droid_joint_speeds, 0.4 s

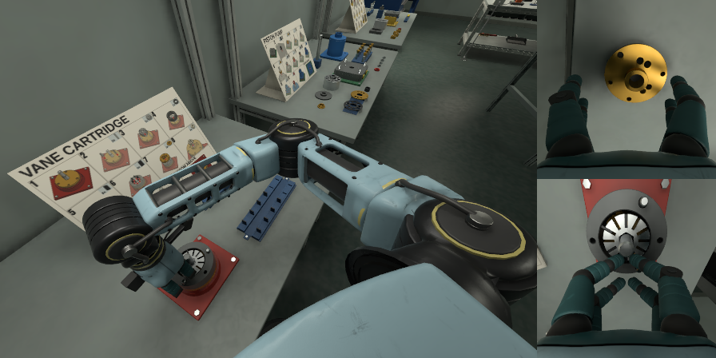R joints 77 12 -88 108 -102 94 71, 338 41 95, 0 -1 -100, -91 -41 0, 5, tips 18 -10 131, 19 11 132, -19 10 131, -19 -9 130. L joints 89 108 -106 107 -95 73 -46, 305 535 47, 0 0 -100, 70 -72 0, 112, tips 18 66 131, 19 -66 132, -19 -66 132, -19 66 131. Torso joints 675. Base. Camera 116 -43 571, 53 -38 -76, -58 -81 0

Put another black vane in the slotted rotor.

[0.02, 0.00, 0.02, 0.00, 0.03, 0.02, 0.00, 0.87, 0.000, -0.001, 0.001, 0.000, 0.001, 0.001, 0.000, 0.002, 0.000, 0.000, -0.005, 0.002, 0.00, 0.00, 0.00, 0.00, 0.00, 0.00, 0.00, 0.00, 0.000, 0.000, 0.000, 0.000, 0.000, 0.000, 0.000, 0.000, 0.000, 0.000, 0.000, 0.000, 0.000, 0.000, 0.000, 0.000]
